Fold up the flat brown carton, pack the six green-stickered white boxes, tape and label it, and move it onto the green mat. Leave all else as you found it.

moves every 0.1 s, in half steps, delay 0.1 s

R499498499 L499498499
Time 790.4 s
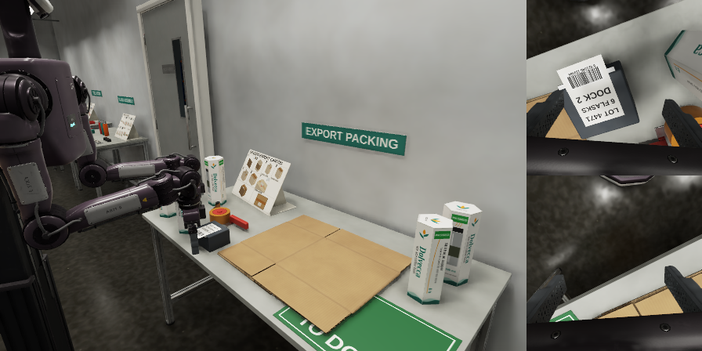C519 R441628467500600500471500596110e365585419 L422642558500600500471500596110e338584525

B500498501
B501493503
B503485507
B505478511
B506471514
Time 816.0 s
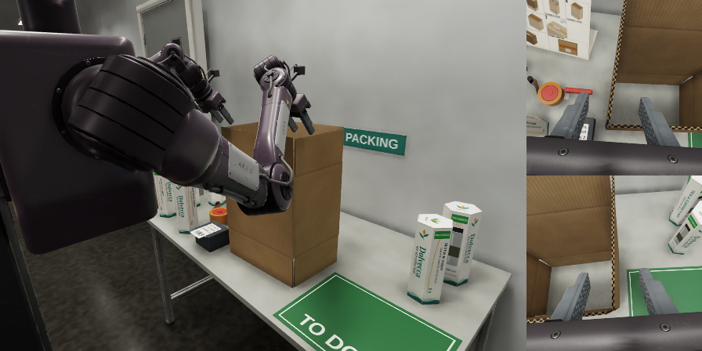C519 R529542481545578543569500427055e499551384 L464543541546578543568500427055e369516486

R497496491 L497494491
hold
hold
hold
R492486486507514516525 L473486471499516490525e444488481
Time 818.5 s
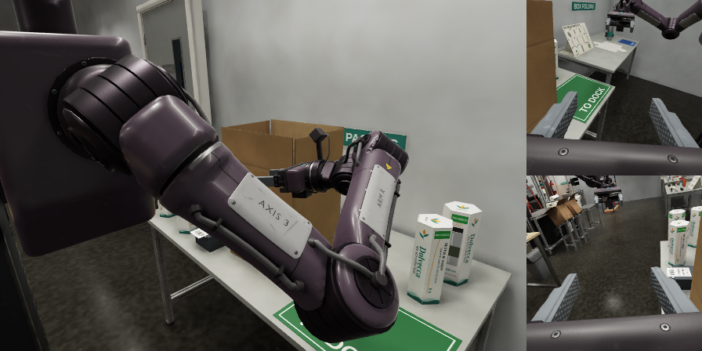C519 R497559423416517552554509584080e523558321 L404559482584517448449492414080e326492447

hold
L499498496
hold
L499500499
R501500499 L500502500
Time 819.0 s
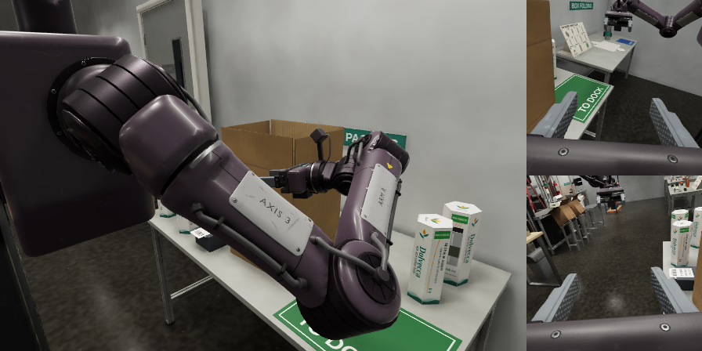C519 R497559423416517551553509584080e523558322 L404559482583518448449492415080e326492448

hold
hold
hold
hold
B505503497
R500500497 B513509493
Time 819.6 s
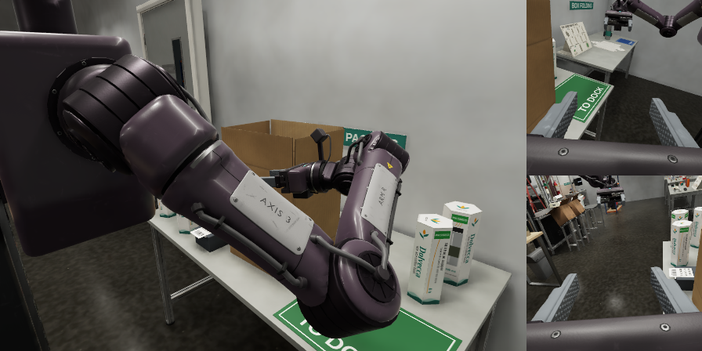C519 R498559424416517551553509584080e523558323 L404559482583518448448492415080e326492449

B522515488
B531520483
B538524479
B544528476
B548530474
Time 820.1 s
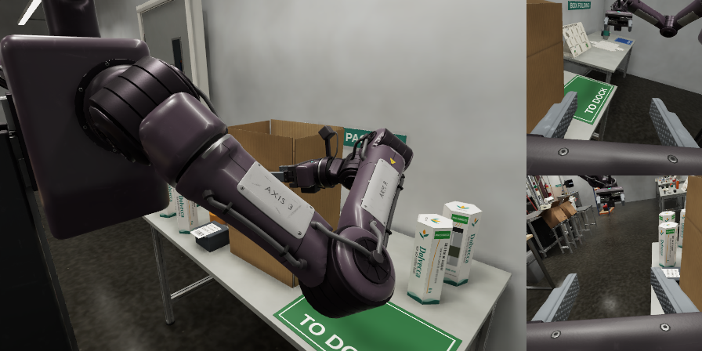C519 R506559437419517557558509581080e526558336 L416559501580518443443492418080e338492475

B550532472
B551532472
B550531472
B547530474
B542527477
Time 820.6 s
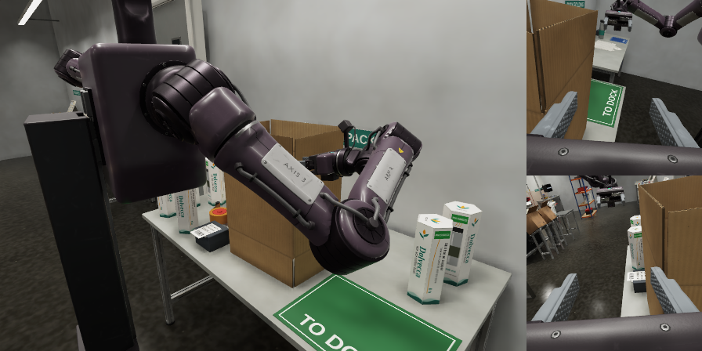C519 R524559458426517565567509574080e532558355 L441559531574518435435491425080e360492514

B537523480
L497496491 B529519484
B521514488
B512508493
hold
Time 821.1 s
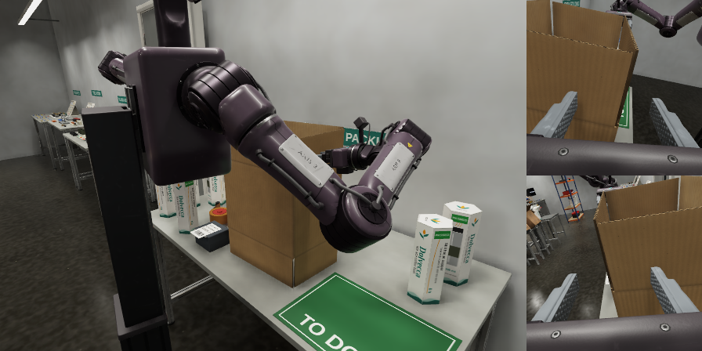C519 R536559470430517569571509570080e536558365 L458559548569518430430491429080e374491533

hold
hold
hold
hold
hold
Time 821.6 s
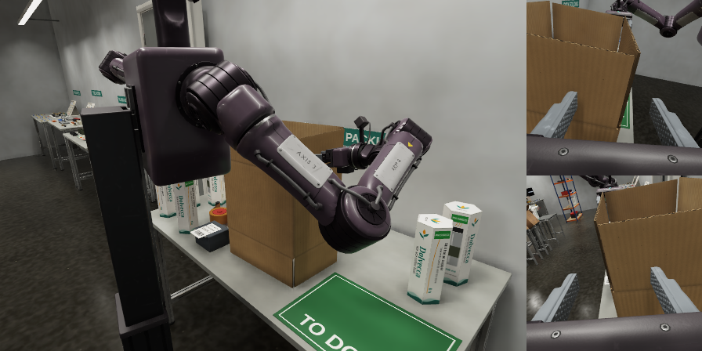C519 R535559469430517569571509570080e537558365 L457559548569518430430492429080e374492533

hold
hold
hold
hold
R497498503500498500500 L493498498
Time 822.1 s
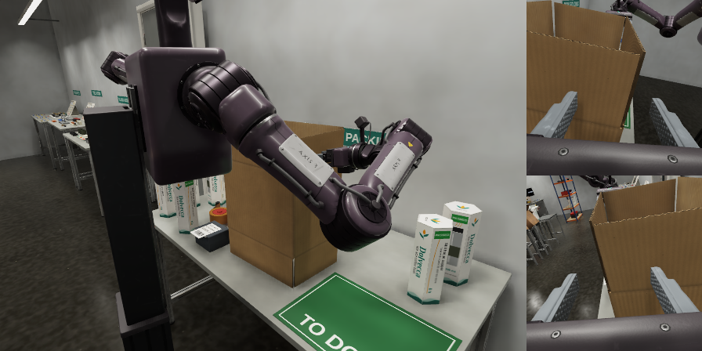C519 R535559470430517569571509570080e537558365 L457559548569518430430492429080e374492533

R497500508e511492509 L491500503500498500500
R497500506e508492503 L493500501
hold
hold
hold
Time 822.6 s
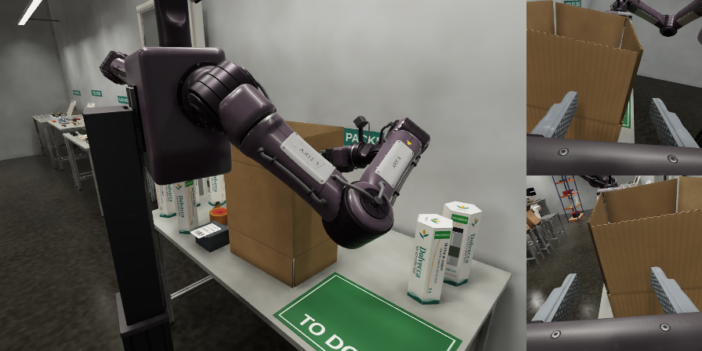C519 R535559472429517569571509570080e538557366 L456559549570517431431491428080e373492532

hold
hold
R485504517e503500506 L516502488
R469510534501500499500e503500506 L530508477500498500500
R465512536e503500506 L532512470
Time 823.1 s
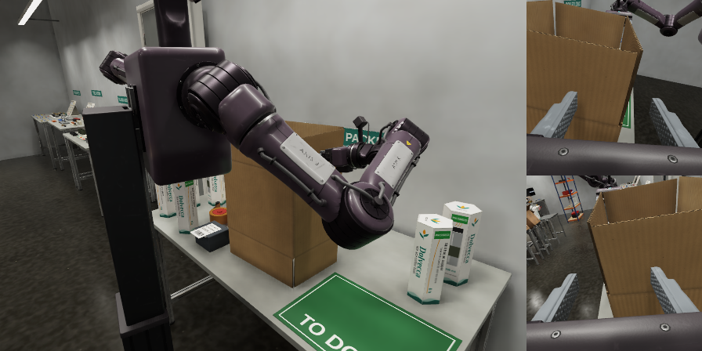C519 R533560474429517569571509570080e538557366 L459560547570518431431491428080e373493533

R467512529500502500500e503498503 L529514467
R468512527497502503500e501498504 L531512463497500503500
R468514527496502504500e504500510 L532512464494498505500
R470520526494502505500e500508514 L528518468494498505500
R473530520491500508500 L523526472493498507500
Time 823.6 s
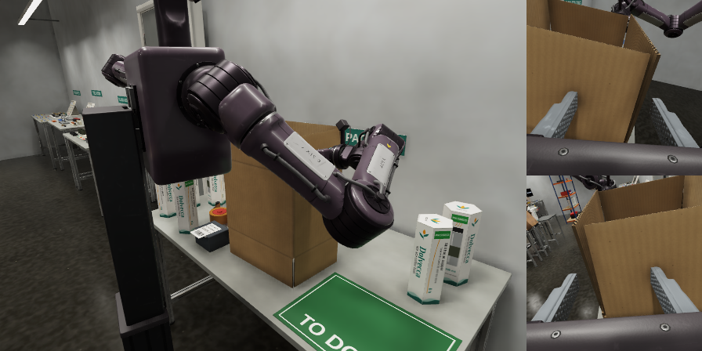C519 R525563483431517570572511569080e538557368 L467563539571517431432488427080e374495535

R478540515488500508500 L520536481493500510500
R486546508487500510500 L513540490491500511500
R493552501486500511500 L506544497493498513500
R499554496484500509500 L500546500491498514500
R502544496480500511500 L502538496487498518500
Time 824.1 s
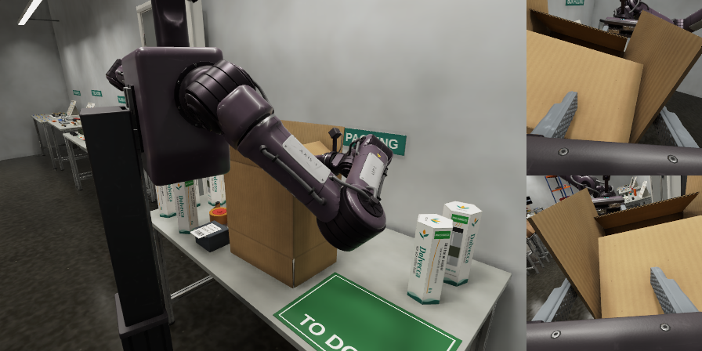C519 R521569487430515570572516568079e537560370 L470570536571515431433484427080e377499539

R503538497473502518500 L504534496482496528500
R505530506458506531500 L513524499468494544500
R510520513442508546494 L518516502452492559494
R518512522433510555500 L524512508441492566500
R522500529435512556484e515492530 L524512513436492572482
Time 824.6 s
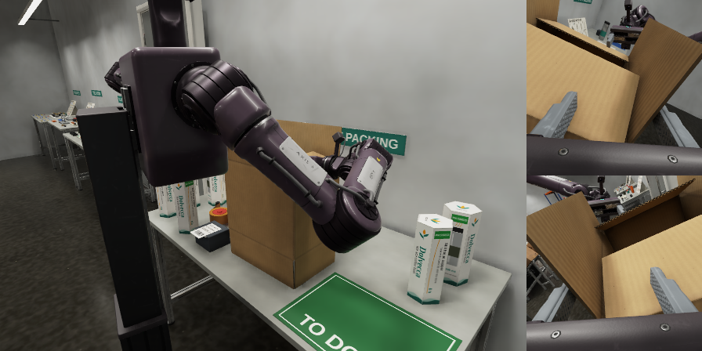C519 R522570486430515570567547557079e537561374 L472568538573515433444457429081e376502538

R520504530436514558500e512492527 L519516515436490572500
R522512529439516558490e509496530 L515522513433490572476
R520514527442516555490e508496529 L515524513430490572500
R520518525445514552490e509490519 L516526517437488567490
R522524523449514548490e507494519 L516534520442488563490
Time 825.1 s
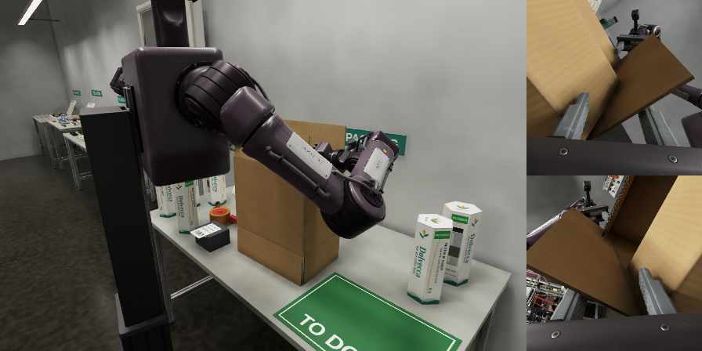C519 R527569492429517569538591517049e541557381 L478567541570516431479411459047e379506541

R523528522453514544479e502498514 L518538525449488557481
R525530521452516542500e498504510 L513544523456488552500
R519540515446518548500e492512500 L509554519454484557500
R514544509446520548500e486520491 L501560513456484555500
R503508509501500499500e493510493 L505508511500500500500
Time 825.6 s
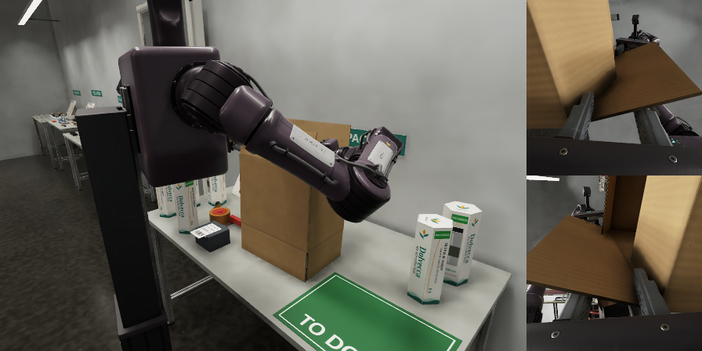C519 R531567496427516567523597502044e546552385 L482565545569514429497403478045e383509545

hold
L504508513500498503500
hold
L504508513500500503500
hold
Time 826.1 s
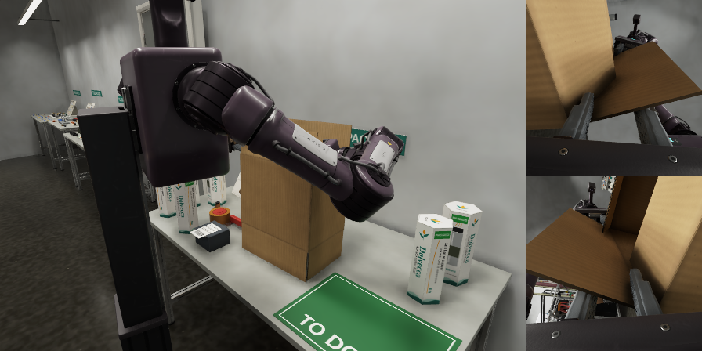C519 R531567495427516567532594512034e545553385 L482565545569513428495403477045e382509544

hold
hold
hold
hold
hold
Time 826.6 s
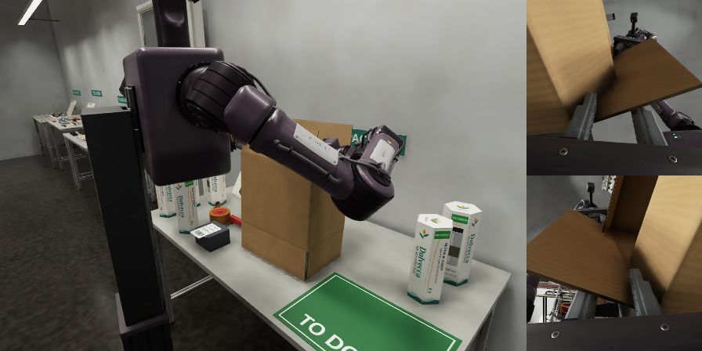C519 R531567497427516567531594511034e545553384 L482565546568512428490404474039e382509544

hold
hold
hold
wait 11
R494508497481504515540 L496506498491496514537
R492502494481504515540 L493500496
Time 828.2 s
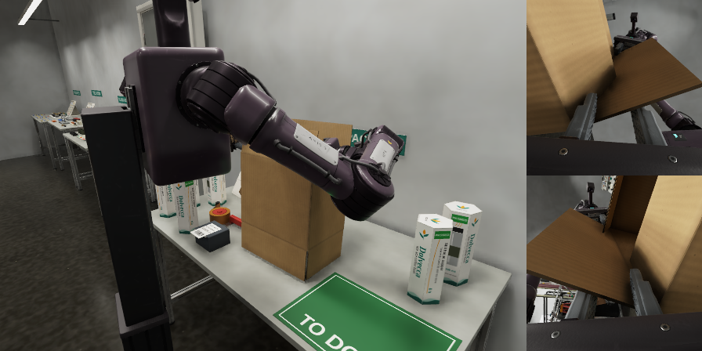C519 R531567497427516567530595511034e545553384 L482565546568512428490404474038e382509544

R490500493483504514540 L490498493
R490500490483504514540 L489498491
R492496488487504512535 L488498490
R495498486 L487492495
R503494480 L484490504
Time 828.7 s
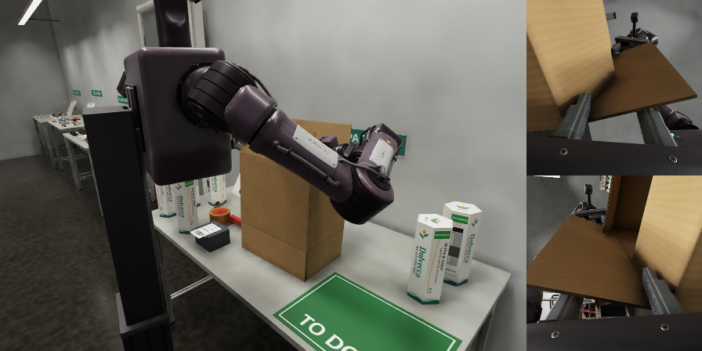C519 R529565495427516567525597505075e544554382 L480564545568513428494403476066e379507542

R514494474 L477492511
R525488463e514476474 L465488524
R540482449e519464465 L454480538
R548474443e519458465 L448472547
R543466449e519456471 L454466541
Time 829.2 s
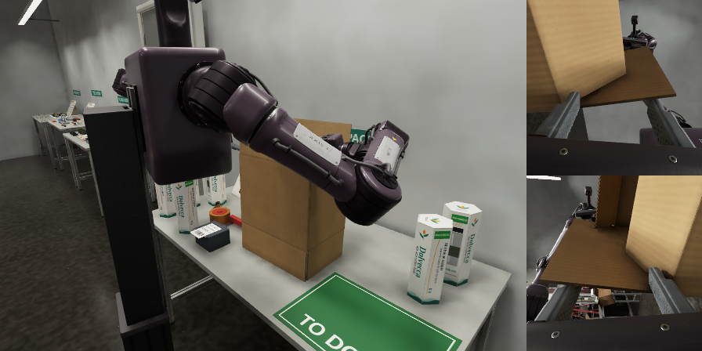C519 R535562487428516567525597503075e546548374 L473560551569514429496403478075e377504539

R524476470e513468485 L471478522
R505492487
L499498499
R499498499
hold
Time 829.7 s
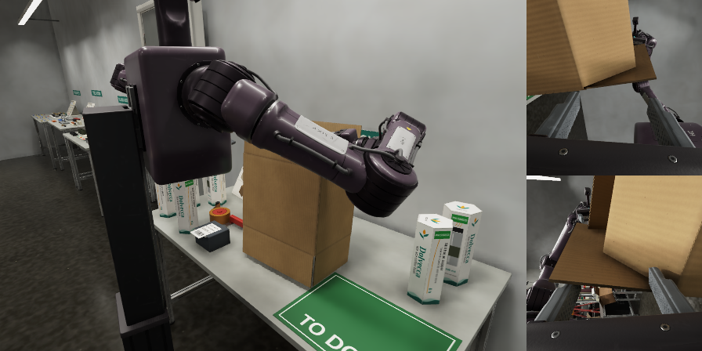C519 R540558482427516567524597503075e548544371 L468556555569514429497403478075e377501539

hold
R489502488
R478504482
R472504479
R472504477
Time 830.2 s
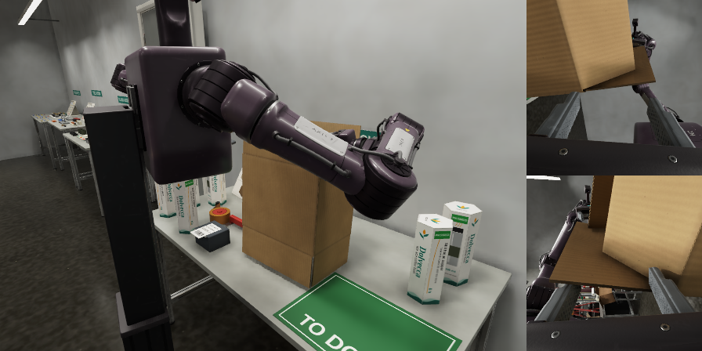C519 R537558481428516567525597503076e546546367 L468556555569514429497402478075e377501539

R475502477
R479502478
R485502478
R492502474
R504498472
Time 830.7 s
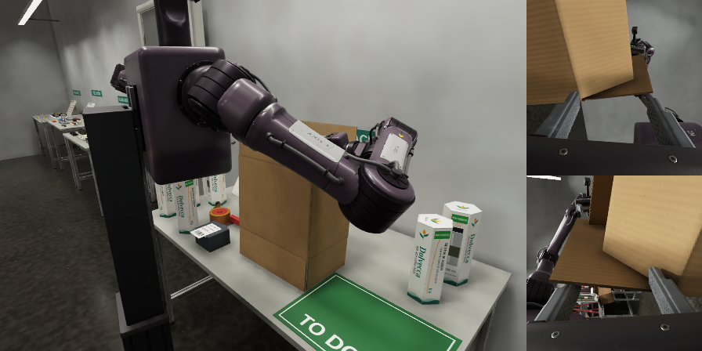C519 R532559475428516567525597504076e543547361 L468556555569514429497402478075e377501539

R515494466
R527492464
R532490464
R529490467
R525490471
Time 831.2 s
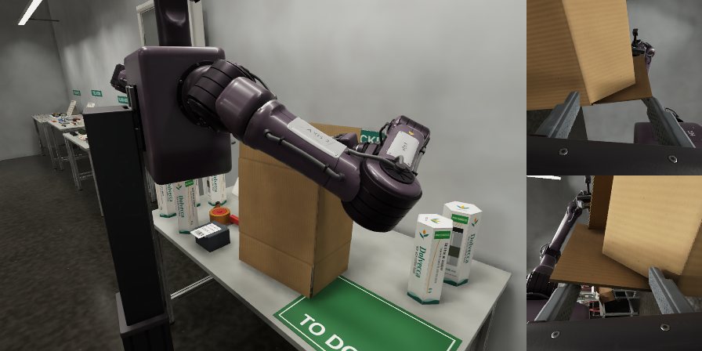C519 R538558467428516567524597503076e544542357 L468556555569514429497402478075e377502539

R513492482
hold
hold
hold
hold
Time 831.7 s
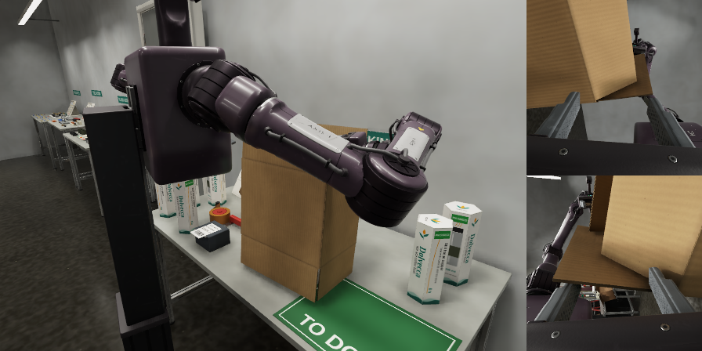C519 R541557465427516567524597503076e544541356 L468556555569514429497402478075e377502539

R497498497 L499498496503500500505
R489498505 L492500494510502493500
R480500516 L483502491517502484500
R470500526 L480500491519504479500
R459500533 L479500492520504481500
